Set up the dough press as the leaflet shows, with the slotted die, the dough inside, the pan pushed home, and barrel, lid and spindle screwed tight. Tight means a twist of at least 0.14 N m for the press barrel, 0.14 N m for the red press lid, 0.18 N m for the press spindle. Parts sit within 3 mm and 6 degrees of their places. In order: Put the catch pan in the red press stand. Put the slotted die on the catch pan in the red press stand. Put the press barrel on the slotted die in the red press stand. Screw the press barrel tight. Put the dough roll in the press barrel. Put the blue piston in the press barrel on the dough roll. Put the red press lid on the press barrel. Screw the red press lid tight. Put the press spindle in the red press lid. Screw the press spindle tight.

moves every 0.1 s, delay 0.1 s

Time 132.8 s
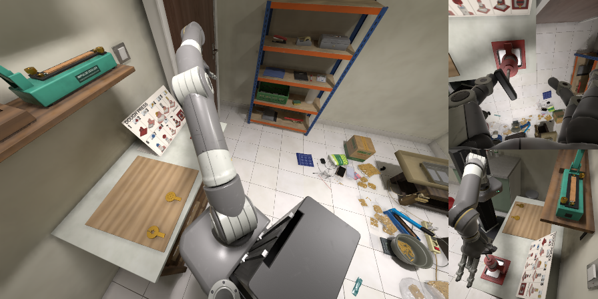C552 R462620462498598519538484591105t500434676i530625657m500563678r470624657e477558351

R508492531514490495500
R520493523510488489500t500501501
R526497508504488486500
R525501492497488485500
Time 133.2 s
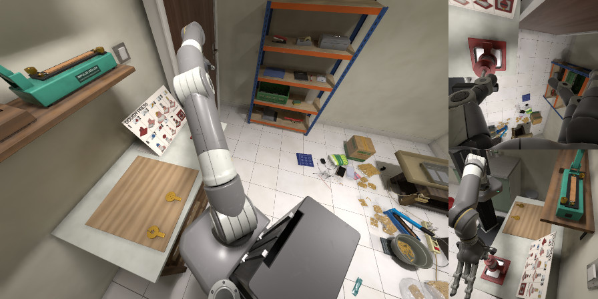C552 R468618472505595532521468592106t500434676i530625657m500563678r470624657e477558352

R515505478490488489500
R503507470486489496500
R487508470486490503500
R474507475488490509500
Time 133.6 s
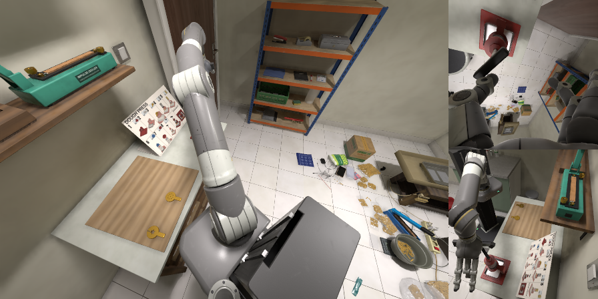C552 R472620462511598519500481598104t500436677i530625657m500563678r470624657e477556350

R464504488494491514500t500498499
R462499504501492515500
R469495518508491512500e502502503
R480493528513490508500
